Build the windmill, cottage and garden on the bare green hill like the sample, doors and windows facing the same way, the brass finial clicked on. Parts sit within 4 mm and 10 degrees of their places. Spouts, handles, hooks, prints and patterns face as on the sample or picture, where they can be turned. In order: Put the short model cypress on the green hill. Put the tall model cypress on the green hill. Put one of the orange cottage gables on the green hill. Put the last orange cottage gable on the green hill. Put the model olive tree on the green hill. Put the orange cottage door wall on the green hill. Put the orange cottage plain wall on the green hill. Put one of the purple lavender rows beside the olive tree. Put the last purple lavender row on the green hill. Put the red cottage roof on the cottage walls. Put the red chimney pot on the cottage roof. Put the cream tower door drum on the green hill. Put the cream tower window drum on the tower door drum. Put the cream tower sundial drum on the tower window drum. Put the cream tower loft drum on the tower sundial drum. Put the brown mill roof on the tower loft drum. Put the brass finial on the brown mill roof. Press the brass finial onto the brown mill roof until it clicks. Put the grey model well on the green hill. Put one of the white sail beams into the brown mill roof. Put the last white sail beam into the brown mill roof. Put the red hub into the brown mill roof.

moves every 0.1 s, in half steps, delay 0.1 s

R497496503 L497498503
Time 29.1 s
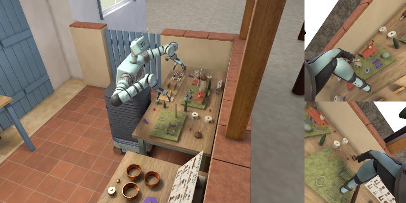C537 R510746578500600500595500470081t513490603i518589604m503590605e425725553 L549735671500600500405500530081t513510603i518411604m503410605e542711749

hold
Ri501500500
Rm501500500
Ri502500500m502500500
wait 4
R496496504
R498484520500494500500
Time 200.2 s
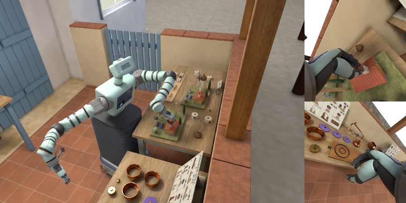C537 R365766424506600503564499423028t513519604i520559605m505559605e328747505 L522774543504599515400503509006t513470604i519452605m505452605e526711606

L499502501
L499506501499500501500
hold
hold
hold
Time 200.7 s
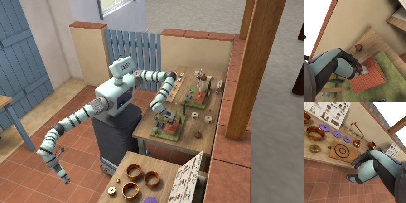C537 R365766424506600503564499423028t513519604i520559605m505559605e328747505 L522775543504599514400503509006t513470604i519452605m505451605e526712605

Lt500494498i500503499m500503499
Lt501500500i500501500m500501500
L500498503t500501500i500499500m500499500
Lt500501500i500498500m500498500
Lt499502500i500497500m500497500
Lt500502500i500497500m500497500
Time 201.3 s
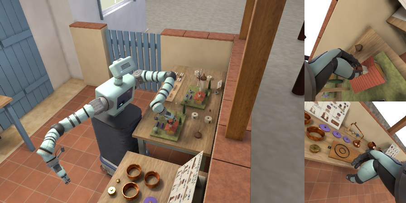C537 R365766424506600503564499423028t513519604i520559605m505559605e328747505 L522775543504599514400503509009t513472604i520451605m505450605e526712605

Lt500505500i500494500m500495500
Lt500504500
hold
hold
L499488501t500504500i500497500m500496500
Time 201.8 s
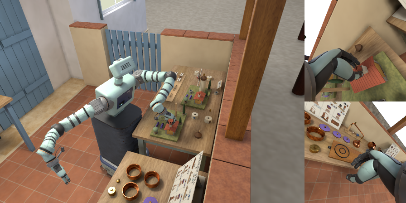C537 R365766424506600503564499423028t513519604i520559605m505559605e328747505 L522775543504599514400503509020t513477604i520444605m506445605e526712605

L497474500i500497500
L503454500499498499500
L510434501497496497500
L526430513494490498500t500502500i500498500m500499500
L550440528490480496500m500499500
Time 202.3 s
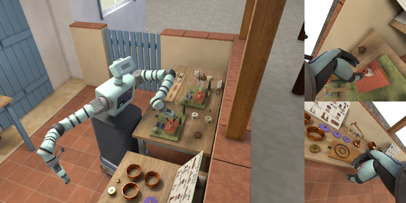C537 R365766423506600503564499423028t513519604i520559605m505559605e328747505 L523766543504599513400504507027t512480604i520441605m506441605e524706607

L563456537488474495500t500504500i500496500m500497500
L563472540487474494500i500497500m500497500e515496537
L560486540487476494500t500505500i500495500m500495500
L560494540490478494500
L560500540490478494500t500505500i500496500m500495500
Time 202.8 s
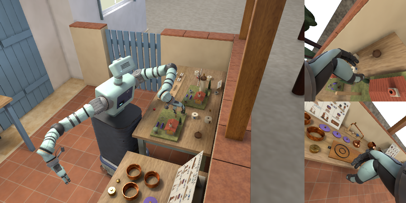C537 R365766424506600503564499423028t513519604i520559605m505559605e328747505 L539756551507600503401507484035t512484604i520437605m506437605e528701619

L562500539488476495500i500497500
L562504539488476495500t500505500i500496500m500496500
L560508540490476494500i500496500m500496500
L559512539490478494500t501504500i500496500m500496500
L557514538490478494500t501504500i500496500m500496500
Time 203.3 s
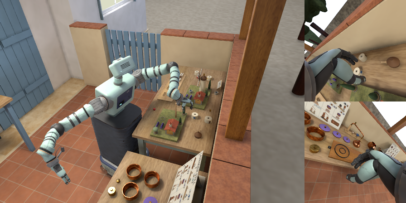C537 R365766424506600503564499423028t513519604i520559605m505559605e328747505 L557758561512599495408509462047t512490604i520431605m506431605e531703628

L557518538488476495500t500504500i500496500m500496500e512528519
L557522538487476494500t500505500i500495500m500495500
L556526536488478492500
L554526535490478494500t500505500i500496500m500496500
L553532534488476495500t500504500i500497500m500497500
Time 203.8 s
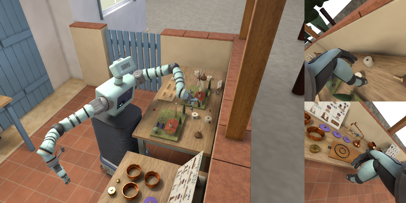C537 R365766424506600503564499423028t513519604i520559605m505559605e328747505 L574764570519597487419508441059t513496604i520425606m506424605e535710635

L550536531488476495500t500505500i500495500m500495500
L548544530488476495500t500504500e501508490
L550554528487474494500t500504500i500496500m500496500e487466464
L551560527487474494500t500503500e479456433
L551564524487474494500e478478416
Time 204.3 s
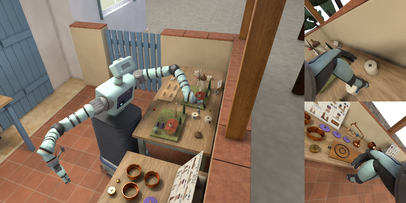C537 R365766424506600503564499423028t513519604i520559605m505559605e328747505 L589777578527595482436503423072t513503604i520418606m506419605e535711633

L542558516490480494500e488512436
L530546508494490495500e504540471
L514530505e508538491
L503514505
hold
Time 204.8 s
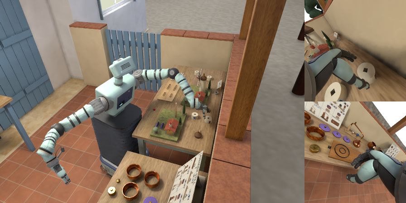C537 R365766424506600503564499423028t513519604i520559605m505559605e328747505 L599792581533592479448500415075t512505604i520417606m506418605e533714621

hold
hold
L505514497t500499500i500501500e505528494
L511530494t500497500i500502500m500502500e508548491
L512534495t500495501i500501500
